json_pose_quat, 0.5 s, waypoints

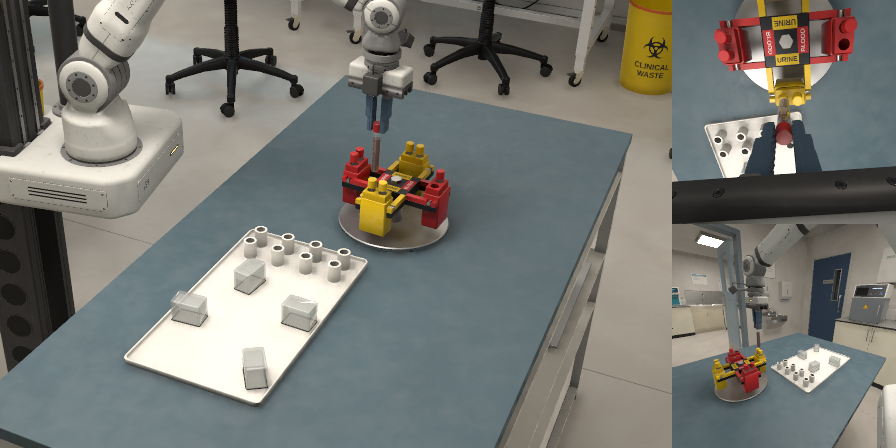R 632 5 262, -1 -1 -100, 97 -26 0, 16. Base. Camera 920 -1674 1093, -18 83 -53, 97 23 3
{"arm": {"position": [0.632, 0.005, 0.262], "rotation": [0.001, 0.793, 0.610, -0.004], "gripper": 0.016}, "base": [0.000, 0.000, 0.000]}

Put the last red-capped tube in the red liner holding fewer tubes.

{"arm": {"position": [0.738, 0.045, 0.243], "rotation": [0.003, 0.793, 0.609, -0.001], "gripper": 0.013}}
